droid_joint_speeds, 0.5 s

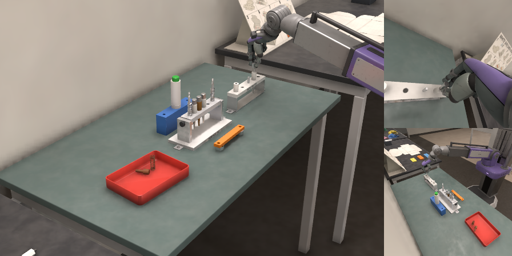R joints 7 102 183 -12 -65 18, 806 -111 134, 1 -2 -100, 92 -40 2, 6, tips 15 38 122, 24 60 122, 6 57 122, -7 29 64, -17 31 57. Torso joints 459. Base. Camera -222 1408 824, 58 -67 -47, -75 -66 0

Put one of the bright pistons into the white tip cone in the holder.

[0.00, -0.03, -0.005, 0.00, 0.03, 0.01, 1.00, 0.003, 0.013, -0.009, -0.001, -0.008, -0.004, 0.001, -0.004, -0.004, 0.000, 0.000, 0.000, 0.000, 0.000, 0.000, 0.000, 0.000, 0.000, 0.000]
